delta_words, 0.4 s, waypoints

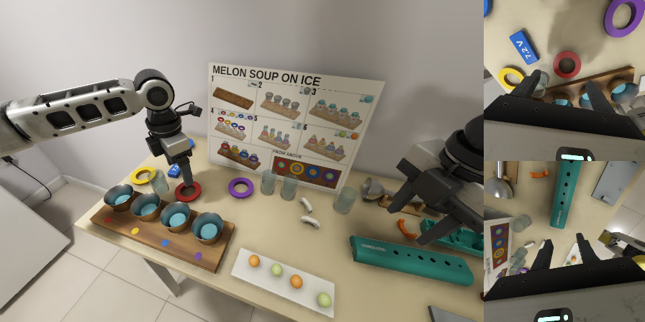R 270 277 164, 0 100 1, 25 0 -97, 46. L -160 348 351, 0 100 0, 64 0 -77, 88. Base. Head 10 42. Camera 441, 0 67 74, 100 0 0

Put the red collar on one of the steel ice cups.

R right 0 L right 7 down 75 near 2 tipaway 0 B500500500
